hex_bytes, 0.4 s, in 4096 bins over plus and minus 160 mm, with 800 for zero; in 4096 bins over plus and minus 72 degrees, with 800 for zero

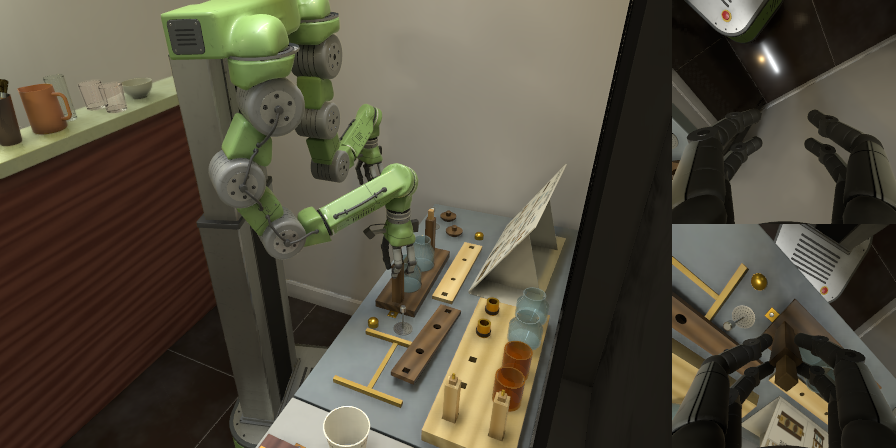R 116 777 1067, -1 100 -1, -28 1 96, 23, tips 19 -20 147, 18 19 147, -18 19 146, -18 -20 147. L 78 814 1653, 0 100 0, -52 0 85, 51, tips 19 34 146, 18 -34 146, -18 -34 146, -18 33 146. Base. Camera 878, -3 51 86, 100 6 0

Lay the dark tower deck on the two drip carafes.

7D870E59080A81376E7428006E480180091A80280091A8028006E580180080080080080080097E800800800800800800800800800800800800800800800
